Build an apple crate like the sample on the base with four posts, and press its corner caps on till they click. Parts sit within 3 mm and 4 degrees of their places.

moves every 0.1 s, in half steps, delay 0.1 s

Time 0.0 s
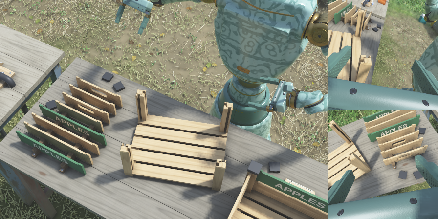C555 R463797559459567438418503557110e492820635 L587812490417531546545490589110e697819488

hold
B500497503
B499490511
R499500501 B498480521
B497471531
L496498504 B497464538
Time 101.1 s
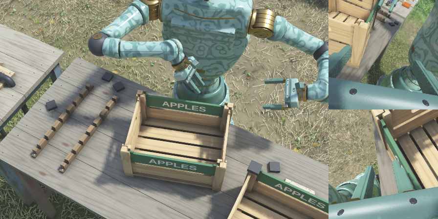C555 R538834510556578472455500411034e437798540 L601834503408532521519489598110e675834558

B484535449
B485532454
B487527462
B490522469
B493516478
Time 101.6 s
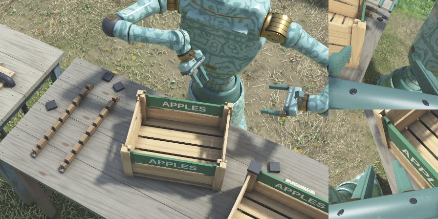C555 R542834517550578462439500421034e448798565 L602834498413532538537490592110e685834538

B495509488
hold
hold
hold
hold
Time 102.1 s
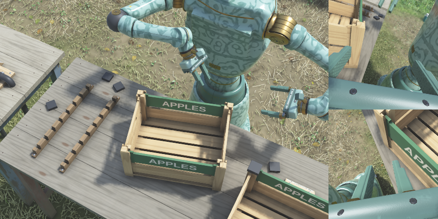C555 R543834518548578459436500423034e451798571 L603834497415532542541490591110e687834533

hold
hold
hold
R470498501500506500500
R439494503500514500504
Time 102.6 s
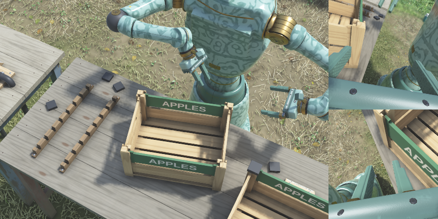C555 R542834518548578459436500424034e451798571 L603834496415532542540489591110e687834533

R411492505500520500500
R395494503500526500503
R388496502500530500500
R388498502500532500503
R390502503501536501500
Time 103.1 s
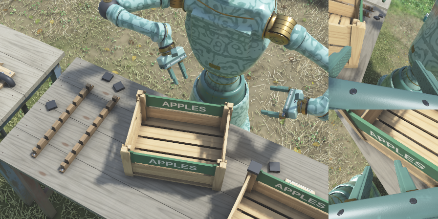C555 R512832518536577448418500443043e439799595 L603834496415532542540490591110e687834534

R390506503500538503500
R391510504499538501500
R394512505500536500504
R398514503501536501500e496498554
R402518502500538503500
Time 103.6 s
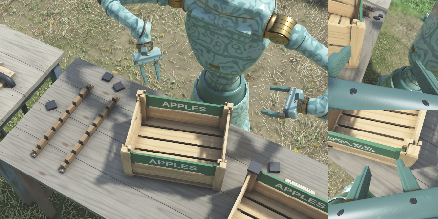C555 R485835519518577439404500472047e436801611 L603834497415532542540490591110e687834534

R405520502499538501500
R405524505499538501504
R405524505500538503500
R408526505501536501500
R409528506500536500500
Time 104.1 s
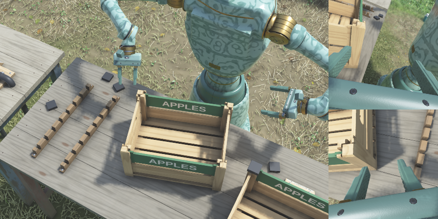C555 R459841520495577437400500507051e436802622 L603834497415532542540490591110e687834534

R406530506499538501504
R408528505499538501500
R408530508500538503500
R408530508500538503500
R406530506500536500505e499502493
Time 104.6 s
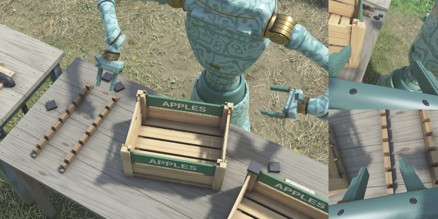C555 R433849522473577442409500541055e436805625 L603834496415532542540490591110e687834534

R402532508500536500500
R401532509500538503500
R401532509500538503500
R398532509499536501504
R395534509499534501500
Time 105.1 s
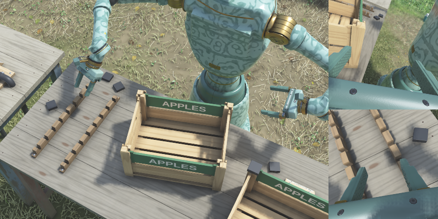C555 R405858524455577455429500570064e436807621 L603834497415532542540490591110e687834533

R395536509500534503503
R397534507500532503500
R399534507500528500500
R414528505500522500500e508512445
R438520504500514503500
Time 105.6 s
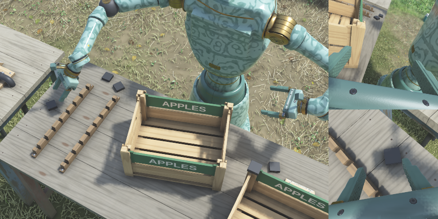C555 R376868526444577470453500588067e437813609 L603834496415532542540490591110e687834534

R467508501500508503500
hold
hold
hold
hold
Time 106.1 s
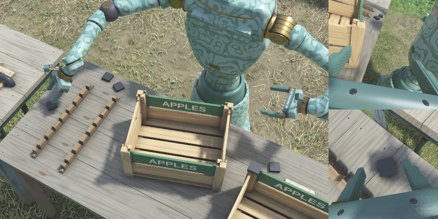C555 R370870527442577473457500590067e438814603 L603834496415532542540489591110e687834533

hold
R501498499
R501498499
R501498499
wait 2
R493516498
R483536497499498499500
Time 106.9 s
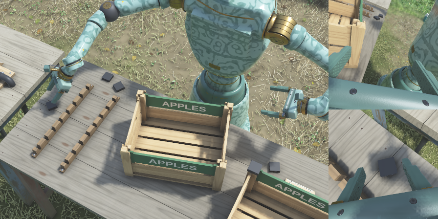C555 R370870526442577473457500590067e438814603 L603834496415532542540489591110e687834533

R479556495
R480564497500498500500
R489554497
R497538500
R500520503
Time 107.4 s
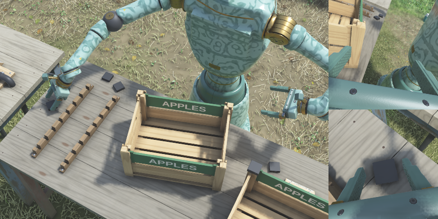C555 R366884525443577472456500590067e442822594 L603834496415532542540489591110e687834533

hold
hold
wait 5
R500500500500500500460
R500500500500500500460
R501498501500500500460
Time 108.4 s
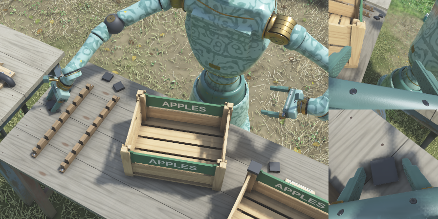C555 R365887525443577472456500590067e443823593 L603834496415532542540489591110e687834533

R500498503500500500460
R499498501500500500490
R500500500500500500490
R500486500499500501490
R501460501
